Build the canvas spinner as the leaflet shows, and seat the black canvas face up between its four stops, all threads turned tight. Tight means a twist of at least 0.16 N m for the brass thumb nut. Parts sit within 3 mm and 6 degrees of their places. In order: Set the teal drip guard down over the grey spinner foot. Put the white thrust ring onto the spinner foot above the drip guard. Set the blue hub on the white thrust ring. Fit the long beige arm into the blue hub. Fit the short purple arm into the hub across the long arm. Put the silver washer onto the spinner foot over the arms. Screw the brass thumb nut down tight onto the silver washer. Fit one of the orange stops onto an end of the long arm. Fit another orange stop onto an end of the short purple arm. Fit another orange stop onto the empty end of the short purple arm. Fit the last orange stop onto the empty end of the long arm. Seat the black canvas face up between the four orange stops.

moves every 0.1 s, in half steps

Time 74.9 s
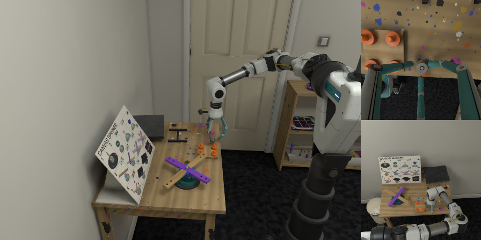C530 R543718573500600500551500586040t500473699i523513698m478513698e621614602

Rt500497501i503502501m496502501
R502498496
hold
hold
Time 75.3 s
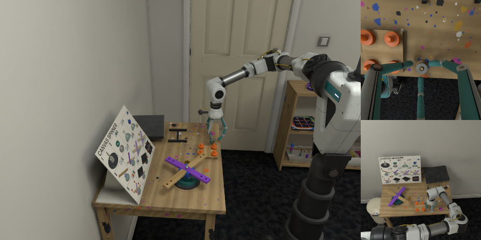C530 R543719573500600500552500586046t500470700i526515699m475514699e621614602

Rt500505500i496498500m504498500
Ri496498500m504498500
Rt500505500
Rt500505500i496498500m503498500
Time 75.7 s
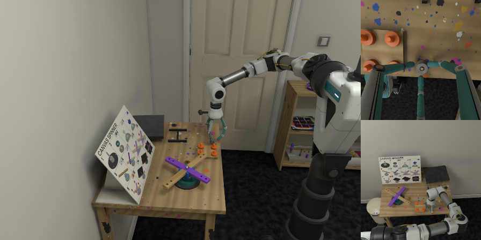C530 R543719573500600500552500586037t500476700i522513699m478512699e621614602

Rt500505500m503498500
Rt500505500i497498500m503498500
Rt500505500i497498500m503498500
Rt500505500i497498500m503498500
